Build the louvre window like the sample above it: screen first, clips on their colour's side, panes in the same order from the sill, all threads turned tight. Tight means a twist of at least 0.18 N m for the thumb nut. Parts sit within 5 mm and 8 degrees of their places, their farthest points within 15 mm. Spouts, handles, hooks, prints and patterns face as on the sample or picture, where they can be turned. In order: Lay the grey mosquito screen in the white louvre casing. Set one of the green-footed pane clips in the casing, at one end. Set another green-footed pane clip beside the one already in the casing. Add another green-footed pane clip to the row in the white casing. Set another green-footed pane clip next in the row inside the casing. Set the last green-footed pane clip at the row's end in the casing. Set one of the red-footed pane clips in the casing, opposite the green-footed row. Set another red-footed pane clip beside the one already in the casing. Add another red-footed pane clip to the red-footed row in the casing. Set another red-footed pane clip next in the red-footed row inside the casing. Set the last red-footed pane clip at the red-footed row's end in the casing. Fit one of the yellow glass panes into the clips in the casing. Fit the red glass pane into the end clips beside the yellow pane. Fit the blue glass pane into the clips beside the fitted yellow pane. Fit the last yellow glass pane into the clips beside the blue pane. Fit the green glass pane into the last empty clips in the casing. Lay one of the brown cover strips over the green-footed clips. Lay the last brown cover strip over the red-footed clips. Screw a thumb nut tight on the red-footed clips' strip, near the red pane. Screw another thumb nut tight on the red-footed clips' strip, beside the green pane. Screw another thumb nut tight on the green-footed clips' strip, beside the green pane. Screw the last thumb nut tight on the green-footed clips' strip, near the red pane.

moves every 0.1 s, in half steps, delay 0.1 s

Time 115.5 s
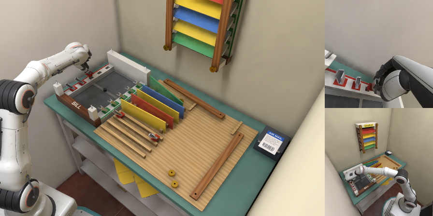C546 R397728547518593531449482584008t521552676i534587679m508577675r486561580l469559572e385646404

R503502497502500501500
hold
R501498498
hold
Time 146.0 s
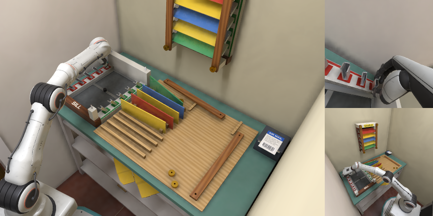C546 R418736573519593531448483583025t522543676i534591678m509588677r486558586l469557578e397671430

hold
Rr500500503l500500502
hold
R501494498r500501502
R501476498r500501502
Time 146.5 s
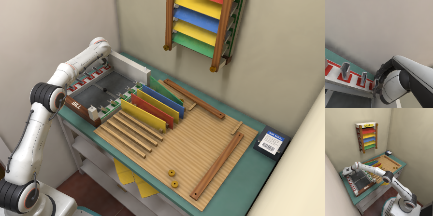C546 R418736573519593531448483583026t521543676i534590678m509590678r486556592l469556584e397671430

R502456494
R515450476500506503500
R534456455501512506500t500502500i500496500m500497500
R551464433502518507500t500504500i500494500m500495500
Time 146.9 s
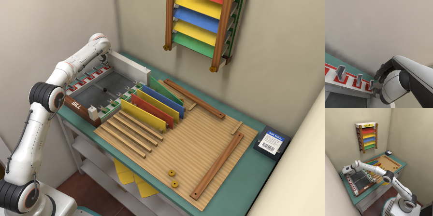C546 R419729571519593531449482584026t521543676i534590678m509590678r486557594l469556584e397668427

R561470421501524508500i500494500m500495500
R566476412500530510500t500504500m500496500
R566480412501532511500t499500500m500499500
R568484413501532511500t500505499i499497499m500497499r500500498l501500499
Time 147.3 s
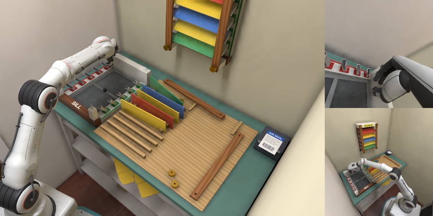C546 R432722555518594529466478592016t522547676i534584678m509585678r486557594l469556584e397655413

R569486412498534512500t500499500i499499500m500499500r500499500l501499500
R569488412498536512500t501505499i499497499m500497499r500500499l501500499
R566488415500536510500t500500501i500501500m500501500r500500501l500500501
R568490413498536509500
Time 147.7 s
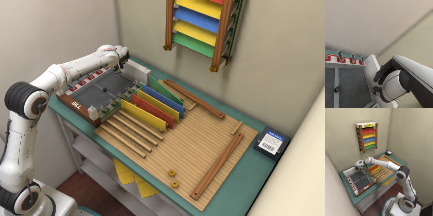C546 R447720537516595526493474596012t522549676i533582678m509583678r486557593l470555584e396645399

R564492415498536509500
R565494414498536509500
R568494413498536509500
R571494413498536509500
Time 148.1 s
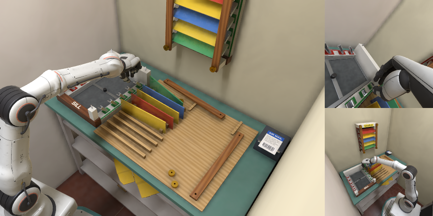C546 R461718518515596523522474594013t522549677i533583678m509584678r486557594l469556585e393640388

R568496413499534507500
R570498410498532506500
R566500415498530506500
R560502423498526506500
